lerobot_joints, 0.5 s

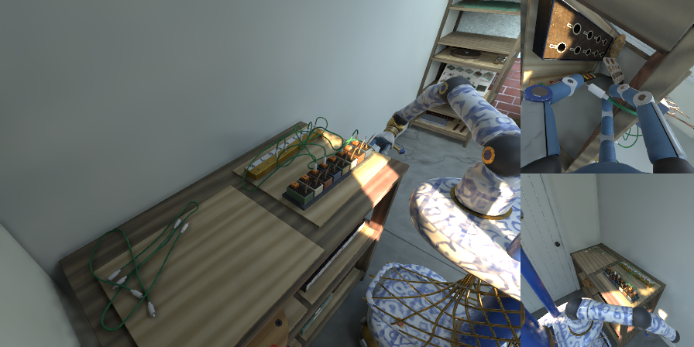R joints 51 77 12 66 30 88 -148, 466 -167 783, 0 89 -45, 1 45 89, 31, tips 0 -47 147, 10 6 148, -11 6 148. Torso joints 520. Base. Camera 102 900 1537, 56 -55 -63, -72 -69 -3
{"j1.pos": 50.7, "j2.pos": 76.5, "j3.pos": 11.9, "j4.pos": 66.0, "j5.pos": 30.0, "j6.pos": 87.9, "j7.pos": -147.5, "grip.pos": 22, "thumb_x.pos": 0.0, "thumb_y.pos": -47.1, "thumb_z.pos": 146.8, "index_x.pos": 10.0, "index_y.pos": 5.6, "index_z.pos": 147.7, "middle_x.pos": -10.6, "middle_y.pos": 5.9, "middle_z.pos": 147.7, "t1.pos": 520.4, "forward.pos": 0.0, "left.pos": 0.0, "turn_left.pos": 0.0}

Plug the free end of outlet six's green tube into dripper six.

{"j1.pos": 50.3, "j2.pos": 72.3, "j3.pos": 11.1, "j4.pos": 70.8, "j5.pos": 29.1, "j6.pos": 82.6, "j7.pos": -148.8, "grip.pos": 18, "thumb_x.pos": 0.0, "thumb_y.pos": -46.9, "thumb_z.pos": 147.2, "index_x.pos": 7.3, "index_y.pos": 4.2, "index_z.pos": 146.9, "middle_x.pos": -6.6, "middle_y.pos": 3.9, "middle_z.pos": 146.7, "t1.pos": 520.5, "forward.pos": 0.0, "left.pos": 0.0, "turn_left.pos": 0.0}
